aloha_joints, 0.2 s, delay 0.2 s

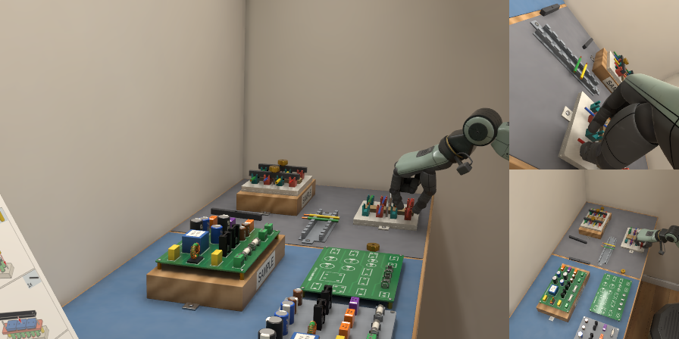R joints 10 -10 123 -11 -67 -9, 520 -112 909, 11 -30 -95, 99 -9 14, 7, tips 19 37 148, 21 74 150, 8 52 82, -13 50 73. Torso joints 707. Base. Camera 399 1483 1320, 30 -93 -21, -95 -31 2
[0.170, -0.174, 2.151, -0.193, -1.161, -0.161, 0.06, 0.019, 0.037, 0.148, 0.021, 0.074, 0.150, 0.008, 0.052, 0.082, -0.013, 0.050, 0.073, 0.707, 0.000, 0.000, 0.000]

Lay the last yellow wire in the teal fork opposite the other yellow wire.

[0.170, -0.166, 2.169, -0.190, -1.188, -0.166, 0.05, 0.019, 0.039, 0.149, 0.021, 0.074, 0.150, 0.008, 0.053, 0.088, -0.013, 0.049, 0.079, 0.707, 0.000, 0.000, 0.000]
